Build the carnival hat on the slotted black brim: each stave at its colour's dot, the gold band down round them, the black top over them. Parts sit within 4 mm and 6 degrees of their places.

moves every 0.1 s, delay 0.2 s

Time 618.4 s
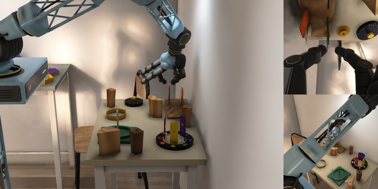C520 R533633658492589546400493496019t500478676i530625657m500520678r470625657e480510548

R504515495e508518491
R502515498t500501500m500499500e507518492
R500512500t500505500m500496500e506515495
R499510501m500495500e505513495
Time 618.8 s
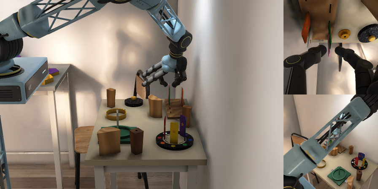C520 R534637657491589545400492496019t500478676i530625657m500520678r470625657e483516545

R500506500t500505500e503509495
Rt500505500m500495500e502507495
Rt500505500m500495500e502507494
Rt500505500m500495500e502507494
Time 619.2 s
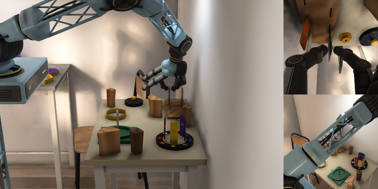C520 R534641657492589546400493496010t500483676i530625657m500516678r470625657e484520543

Rt500505500m500495500e502508494
R500500500t500505500m500495500
Rt500502499m500497498e501505496
Rt500505497i500496503m500491495r500496504
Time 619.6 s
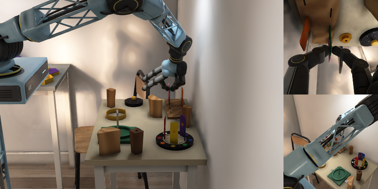C520 R534640657492589546400493496000t500488676i530625657m500511678r470625657e485523541

Rt500508495i500493506m500485492r500493506
Rt500509496i500493506m500484493r500493506
Rt500509496i500492506r500492506
R500498500i500492506r500492506
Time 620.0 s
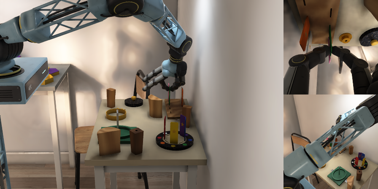C520 R534641657492589545400493496000t500489675i530620661m500510677r470620661e485523540

R500494500i500492506r500492506
R500489500i500492505r500492505
R500485499i500492505r500492505
R500483495500502500500i500492505r500493505
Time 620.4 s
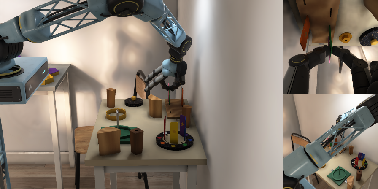C520 R534639657492589545400493496000t500489675i530611668m500510677r470611668e485522540

R500484486500505500500i500492504r500492504
R501484473500508500500r500495503
R501484460500511500500i500496502r500500499e481479468
R502483451500513500500i500495502r500498501e478482458
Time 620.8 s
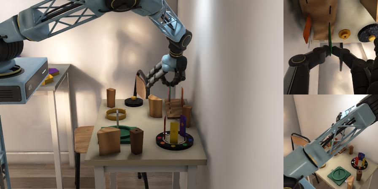C520 R534633654494589546400493501000t500489675i530601674m500510677r470602674e481516535

R501484446500514501500e474480458
R502484445500515501500r500495502e471476463
R502485445500515500500
R502485445500515500500
